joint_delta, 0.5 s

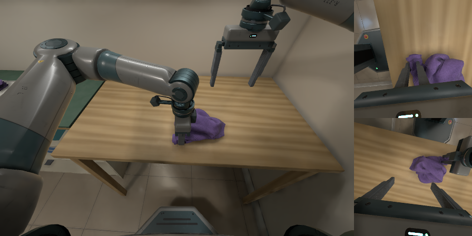R joints 110 40 -85 108 -69 103 -110, 538 -195 213, 0 0 -100, 0 100 0, 128. L joints 96 14 -94 122 92 -85 18, 427 -17 18, 1 0 -100, 100 0 1, 23. Torso joints 551. Base. Head 0 48. Camera 134 -1 474, 67 0 -75, 0 -100 0

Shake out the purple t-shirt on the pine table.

L496500499498503502497483 B500500500 E500500
